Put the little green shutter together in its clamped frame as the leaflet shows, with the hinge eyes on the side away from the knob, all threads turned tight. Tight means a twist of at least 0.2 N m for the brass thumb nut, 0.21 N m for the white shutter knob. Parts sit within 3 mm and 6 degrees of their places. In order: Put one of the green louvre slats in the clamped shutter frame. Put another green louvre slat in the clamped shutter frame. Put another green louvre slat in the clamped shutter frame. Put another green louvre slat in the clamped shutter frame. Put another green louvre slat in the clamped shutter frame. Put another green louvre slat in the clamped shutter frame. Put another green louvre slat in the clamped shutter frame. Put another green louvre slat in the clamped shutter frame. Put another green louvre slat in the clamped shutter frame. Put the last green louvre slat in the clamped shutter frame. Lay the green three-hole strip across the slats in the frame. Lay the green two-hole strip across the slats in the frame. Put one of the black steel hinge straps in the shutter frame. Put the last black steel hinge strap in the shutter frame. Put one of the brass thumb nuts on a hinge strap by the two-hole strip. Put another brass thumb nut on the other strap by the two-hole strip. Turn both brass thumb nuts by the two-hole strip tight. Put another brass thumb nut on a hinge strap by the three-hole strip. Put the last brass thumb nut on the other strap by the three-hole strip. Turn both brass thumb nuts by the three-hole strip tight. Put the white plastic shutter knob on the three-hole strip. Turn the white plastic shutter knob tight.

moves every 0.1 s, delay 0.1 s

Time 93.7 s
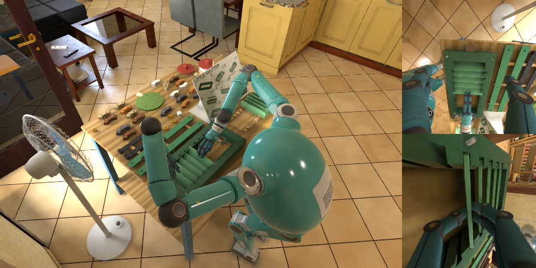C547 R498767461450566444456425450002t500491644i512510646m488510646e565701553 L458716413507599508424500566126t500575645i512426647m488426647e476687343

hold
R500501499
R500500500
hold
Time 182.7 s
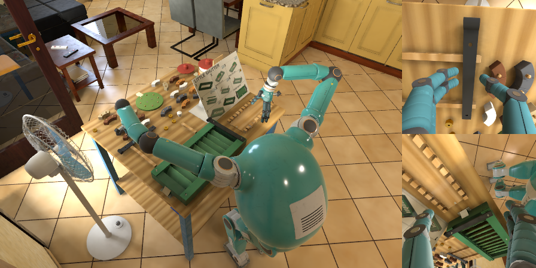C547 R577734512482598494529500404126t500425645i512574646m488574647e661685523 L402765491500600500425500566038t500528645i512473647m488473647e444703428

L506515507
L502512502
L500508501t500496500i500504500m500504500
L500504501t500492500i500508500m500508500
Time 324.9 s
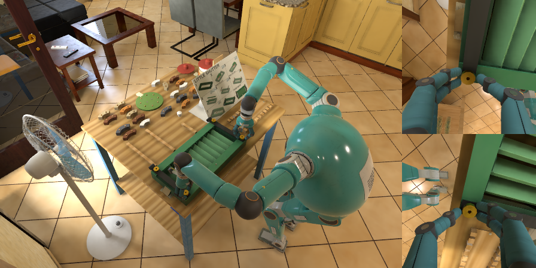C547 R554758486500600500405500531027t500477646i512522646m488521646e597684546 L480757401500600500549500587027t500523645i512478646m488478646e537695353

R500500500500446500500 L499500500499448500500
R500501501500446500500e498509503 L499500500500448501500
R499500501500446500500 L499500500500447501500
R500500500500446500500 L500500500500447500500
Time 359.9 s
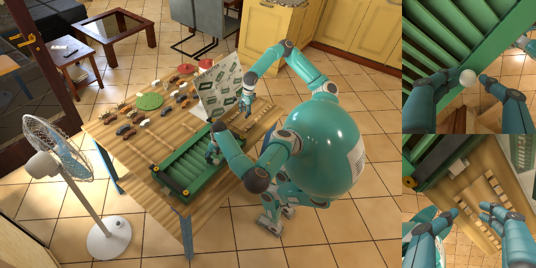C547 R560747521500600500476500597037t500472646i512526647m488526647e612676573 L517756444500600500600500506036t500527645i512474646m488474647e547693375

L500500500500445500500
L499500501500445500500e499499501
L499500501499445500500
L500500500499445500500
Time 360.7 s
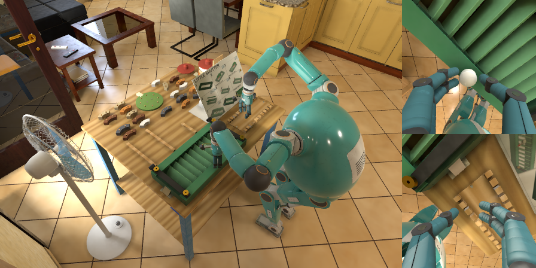C547 R560747521501600500476500597037t500472646i512526647m488526647e612676573 L516756444500600500486500599036t500527645i512474647m488474647e548690376

L500500500500445500500
L499500499499445500500e501498500
L499500500500445500500
L500500500500445501500
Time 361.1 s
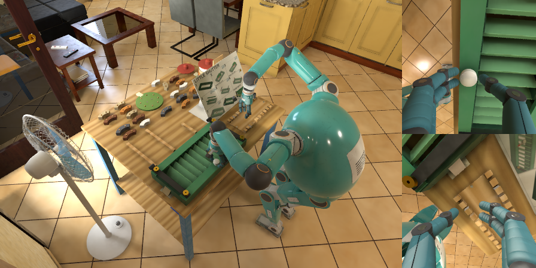C547 R560747521500600500476500597037t500472646i512526647m488526647e612676573 L516756444501600500418501557036t500527645i512474647m488474647e548689377

L500500499499445501500e501497500
L500500499499445500500
L500500500500445500500
L500500499500444500500e503497500
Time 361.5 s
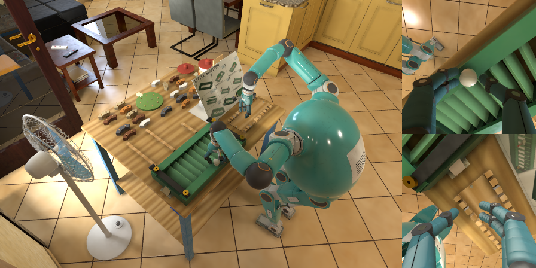C547 R560747521500600500476500597037t500472646i512526647m488526647e612675573 L516756443500600500402500478036t500527645i512474647m488474647e549687377

L501499499500444500500
L500500500500445500500
L500501500499445500500t500496500i500505500m500504500e501495502
L501501500499445501500t500495500m500505500
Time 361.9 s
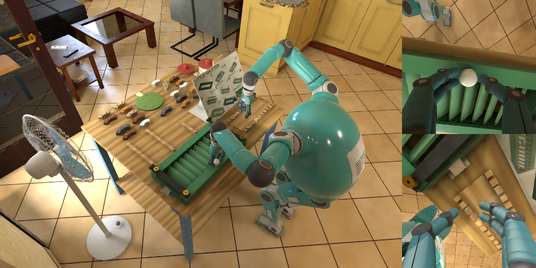C547 R560747521500600500476500597037t500472646i512526647m488526647e612676573 L516756443500600500451500413036t500527645i512474647m488474647e550685377

L501500500500450501500t500495500i500505500m500505500
L500500500500472500500t500499500i500501500m500501500e500499500
L500500500500499500500t500493498i500505499m500505499
L500500500500526500500t500486495i500511497m500510497
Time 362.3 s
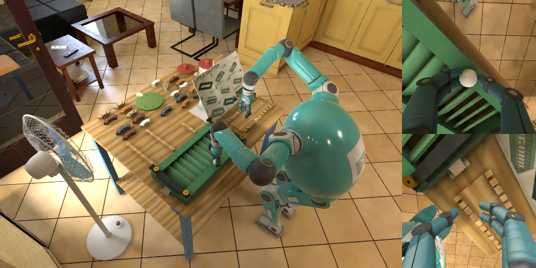C547 R560747521500600500476500597037t500472646i512526647m488526647e612676573 L517756443500600500503500400027t500523646i512479647m488478647e551684378

L500500500500545499500t500480492i500516495m500515495
L499500501501553499500t500482493i500514495m500513496e497506498
L499500501501554500500
L500500501501555500500t500485495i500511496m500511497
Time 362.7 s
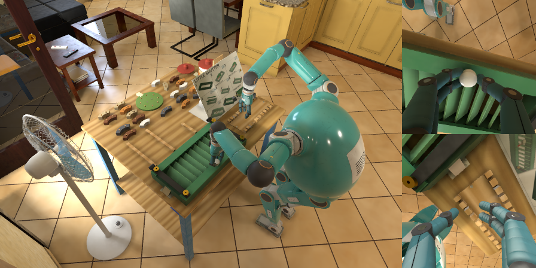C547 R560747521500600500476500597037t500472646i512526647m488526647e612675573 L516756443500600500442501419022t500520645i512481646m488481646e550685377

L500500501500555500500t500486495i500510496m500510497e497506499
L500500501500555500500t500488496i500509497m500509497
L500500501500555500500t500489496i500508497m500508497
L500500501500554500500m500507498
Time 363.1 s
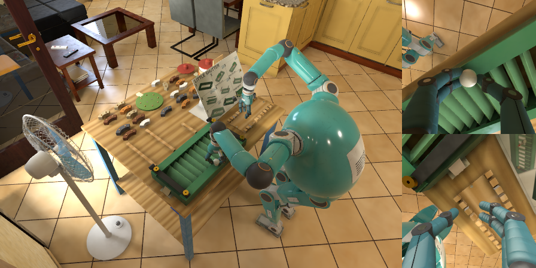C547 R560747521501600500476500597037t500472646i512526647m488526647e611676573 L516756443500600500401500487023t500521645i512481646m488481646e549687377

L500500501500554499500t500490497i500508498e497506499
L501500501500555499500
L501500501500555500500
L501500501501555500500
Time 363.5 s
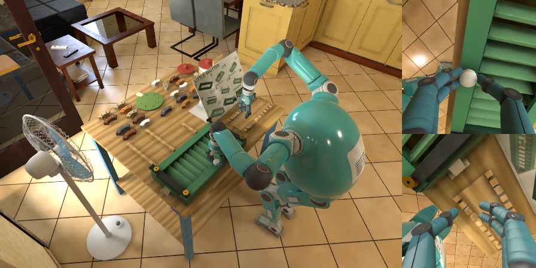C547 R560747521501600500476500597037t500472646i512526647m488526647e612676573 L516756444500600500423500564023t500521645i512481647m488480646e548689377

L501500501501555499500t500491497i500507498m500507498e498505499
L501500501500554499500m500506498
L501501500500554500500t500492498
L501500500500555500500i500507498e499504498
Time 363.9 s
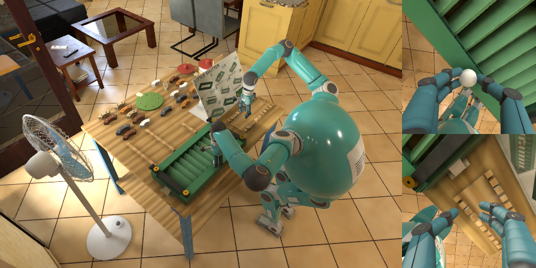C547 R560747521500600500476500597037t500472646i512526647m488526647e612676573 L516756444500600500493500600023t500520645i512481647m488480646e548690376

L501500500500555500500m500506498
L501501500500555499500i500506498
L501501499501554499500t500494498m500505498
L500501499501554499500i500505498m500505499e500505498
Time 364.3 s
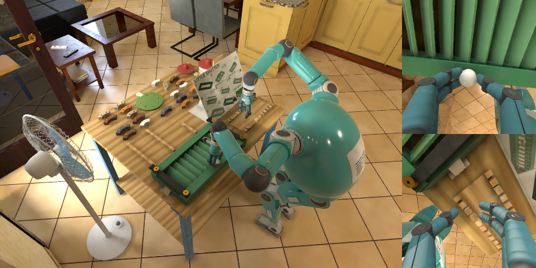C547 R560747521500600500476500597037t500472646i512526647m488526647e612676573 L517756444500600499569500573023t500520645i512480647m488480646e547691376

L500501499500555500500t500495498
L500501500500555500500t500493498i500506498
L500500499500554500500m500506498
L500500499500554500500t500491497i500507498m500507498e500504499
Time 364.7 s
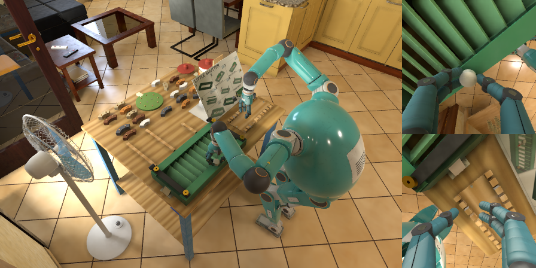C547 R560747521500600500476500597037t500472646i512526647m488526647e612676573 L517757444500600500600500500023t500521645i512481646m488480646e547693375

L500501499500555500500
L500501500501555499500m500506498
L499501500501551499500
L499501500500532500500
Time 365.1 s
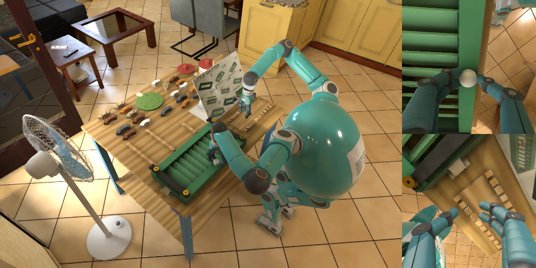C547 R560747521500600500476500597037t500472646i512526647m488526647e612676573 L517757443500600500569500427023t500521645i512481646m488480646e548694375

L500500500
L500500500500502500500t500491497m500507498e498505500
Li500508498e498505500
hold
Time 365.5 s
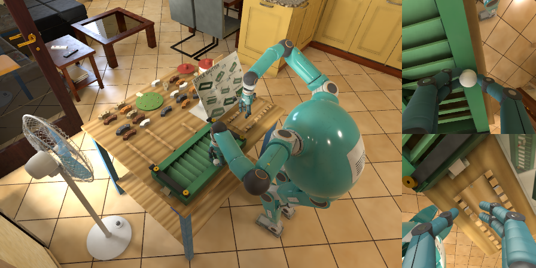C547 R560747521500600500476500597037t500472646i512526647m488526647e612676573 L517757443500600500554500416023t500521645i512481646m488480646e547695375

Lt500493498i500506499m500505499
L500501500500499500500t500498499i500502499m500502499
L500501500500495500500t500501500i500499500m500499500
L500500500500477500500t500502500i500498500m500498500
L500500500500456500500t500503500i500496500m500497500
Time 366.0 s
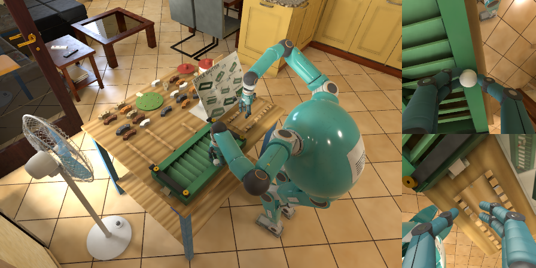C547 R560747521500600500476500597037t500472646i512526647m488526647e612676573 L517757443500600500556500417025t500522645i512480647m488480646e547695375

L500500500499447500500t500504500i500495500m500496500
L500499501499445500500t500504500i500495500m500496500e499498501
L500499501500445501500
L500500501500445501500m500498500
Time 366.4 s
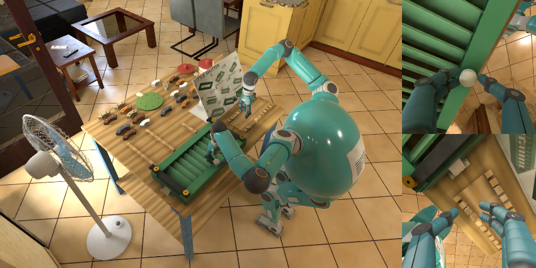C547 R560747521500600500476500597037t500472646i512526647m488526647e612676573 L517756443500600500597500476033t500526645i512475647m488476646e547693375

L500500500500445500500e500498501
L500500500500445500500
L500500501500445500500
L500500501499445500500e499498501
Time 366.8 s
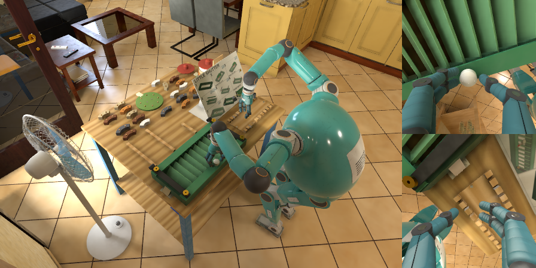C547 R560747521500600500476500597037t500472646i512526647m488526647e612676573 L517756444500600500584500555036t500527645i512474647m488474646e548692375

L499500501499445500500
L499500500500445501500
L500500500500445501500e501498500
L500500500500445500500
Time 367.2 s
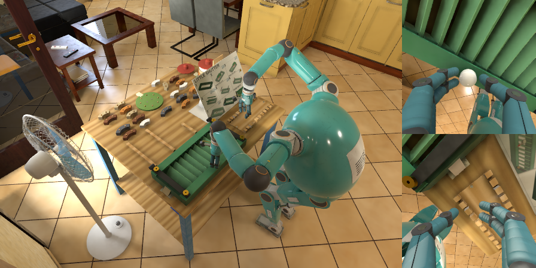C547 R560747521501600500476500597037t500472646i512526647m488526647e612676573 L516756444500600500517500599036t500527645i512474647m488474646e548691376

L499500500500445500500
L499500499499445500500
L500500500499445500500e500498501
L500500500500445500500
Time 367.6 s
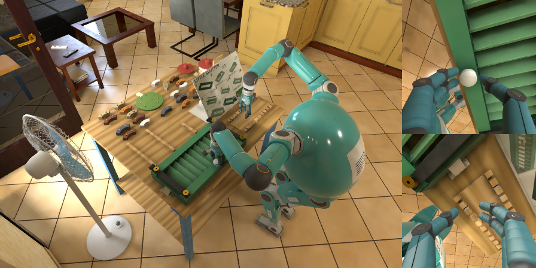C547 R560747521500600500476500597037t500472646i512526647m488526647e612675573 L516756444500600500439500579036t500527645i512474647m488474646e548689376

L499500499500445501500
L499500499499445501500e502497500
L500500500500445500500
L500500500500445500500
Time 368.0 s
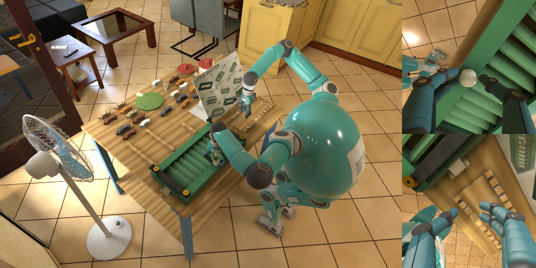C547 R560747521500600500476500597037t500472646i512526647m488526647e612676573 L516756443500600500400500509036t500527645i512474647m488474646e549688377

L501500499500444500500e502497500
L501500499500445500500
L500500499499445500500
L500500500499445500500t500496500i500504500m500504500
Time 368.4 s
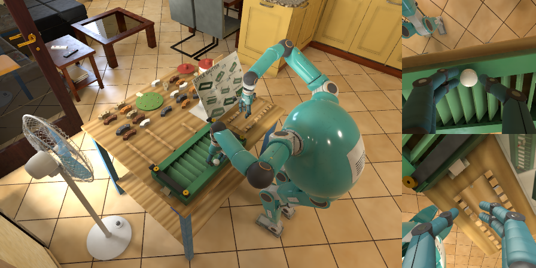C547 R560747521500600500476500597037t500472646i512526647m488526647e612675573 L516756443500600501426501432036t500527645i512474647m488474646e550686377

L500500500500445501500t500495500i500505500e502497501
L501501500500449500500i500505500m500505500
L501500500500472500500t500496500i500505500m500505500
L500500500500499500500t500494498i500505499m500504499
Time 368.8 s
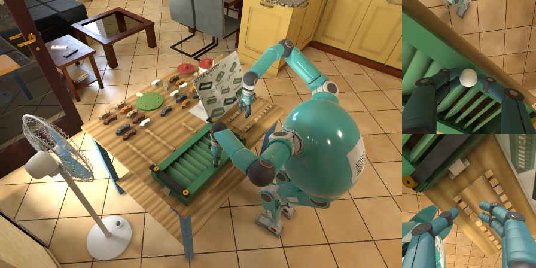C547 R560747521501600500476500597037t500472646i512526647m488526647e611676573 L517757443500600500498500400029t500523645i512478647m488477646e550684378

L500500500500526500500t500486495i500510497m500510497
L500500500500545500500t500479491i500515494m500515495
L499500501500553500500t500482493i500513495m500513496e497507498
L499500501500555499500t500482493i500514495
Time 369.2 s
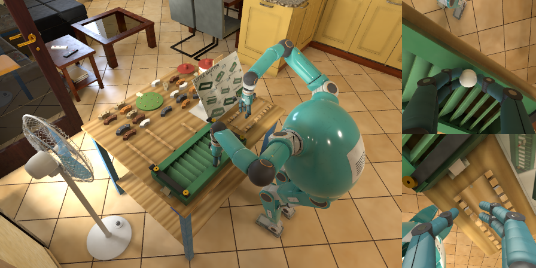C547 R560747521500600500476500597037t500472646i512526647m488526647e612676573 L517757443500600500469500405023t500520645i512481646m488481646e550684378

L500500501501555499500t500483494i500512496
L500500501501554500500t500484494m500511496e498505498
L500500501500554500500t500485495i500511497
L500500501500555500500t500486495m500510497
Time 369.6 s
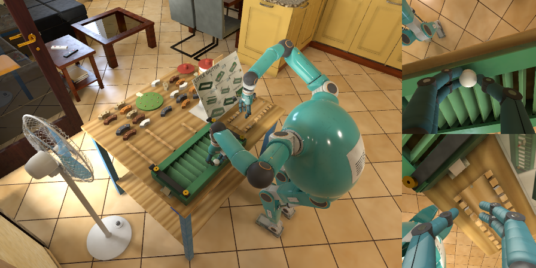C547 R560747521500600500476500597037t500472646i512526647m488526647e612675573 L516757443500600501409500458022t500520645i512481646m488481646e549687377

L500500501500555499500i500510497
L501500501500555500500t500487495m500509497e498506499
L501500501501555500500t500488496i500509497
L501500501501555499500
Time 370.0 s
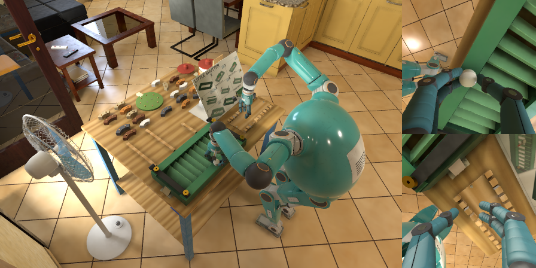C547 R560747521501600500476500597037t500472646i512526647m488526647e611676573 L516757444500600500407500537022t500520645i512481646m488481646e548688377

L501500501500554499500m500508497
L501500501500554500500t500489496e497505499
L501500500500555500500i500508497
L501500500500555500500
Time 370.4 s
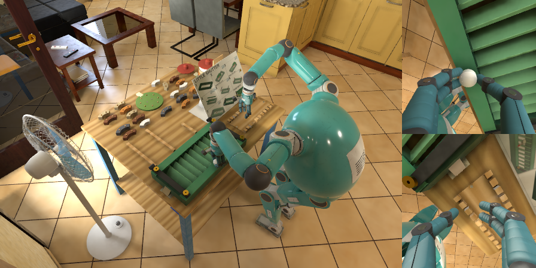C547 R560747521500600500476500597037t500472646i512526647m488526647e612675573 L516757444500600500464500593023t500520645i512481646m488480646e548690376

L501500500500554500500i500509497
L501500500500554499500t500488496m500509497e499505498
L501500499500555499500i500510497
L501500499501555500500t500487496m500510497
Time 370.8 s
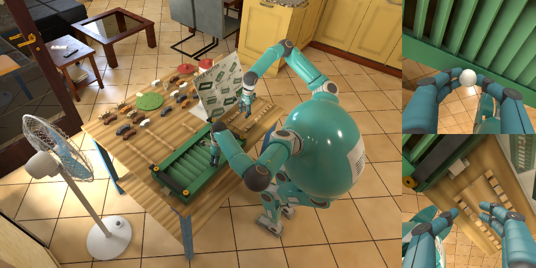C547 R560747521501600500476500597037t500472646i512526647m488526647e612676573 L517757444500600500543500590023t500520645i512481646m488480646e547691376

L501500499501554500500
L500500499500554500500t500488496e499505499
L500500499500555500500
L500501499500555499500t500489496i500509497m500508497
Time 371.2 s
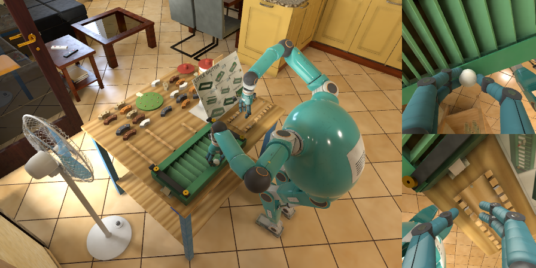C547 R560747521500600500476500597037t500472646i512526647m488526647e612676573 L517757444500600500595500530023t500520645i512480646m488480646e548692375

L500501499500555499500t500490497m500508498
L499500500500555500500t500491497i500508498e499504499
L499500500500554500500m500507498
L499501500500551500500i500507498
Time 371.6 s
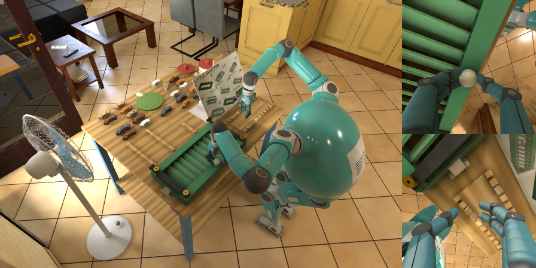C547 R560747521500600500476500597037t500472646i512526647m488526647e612676573 L517757443500600500587500451023t500520645i512481646m488480646e547694375

L500501500500532500500t500491497
L500501500500511500500m500506498
Lt500492497i500506498
hold
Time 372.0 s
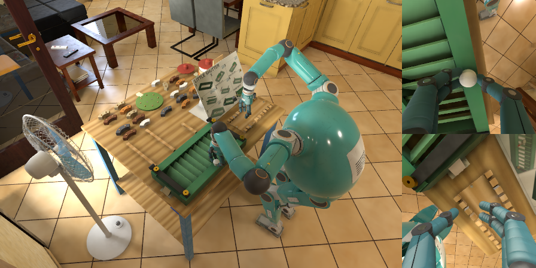C547 R560747521500600500476500597037t500472646i512526647m488526647e612676573 L517757443499600500554500416023t500521645i512481646m488480646e547694375

Lt500494498i500505499m500504499
Lt500498500i500502500m500501500
L500500500500496500500t500501500i500499500m500499500
L500500500500477500500t500502500i500498500m500498500e499502499
L500499500500456500500t500503500i500496500m500497500
L500499501500447500500t500504500i500496500m500496500
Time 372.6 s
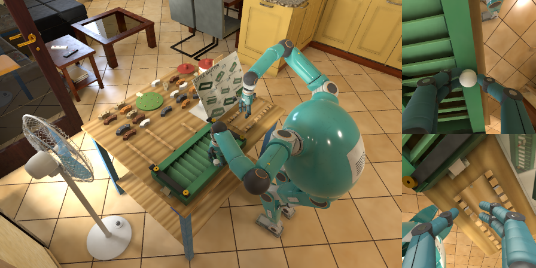C547 R560747521500600500476500597037t500472646i512526647m488526647e612676573 L517757443500600500565500424027t500522645i512479647m488479646e547694375

L500499501500445500500t500504500i500495500m500496500
L500499501500445500500e500499501
L500500500500445501500i500498500
L500500500499445501500t500501500
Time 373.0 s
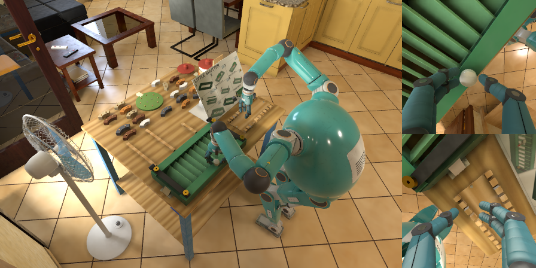C547 R560747521501600500476500597037t500472646i512526647m488526647e611676573 L517756444500600500600500495035t500527645i512474647m488475646e547693375

L500500500499445500500
L500500501500445500500e499499501
L500500501500445501500
L499500500500446501500
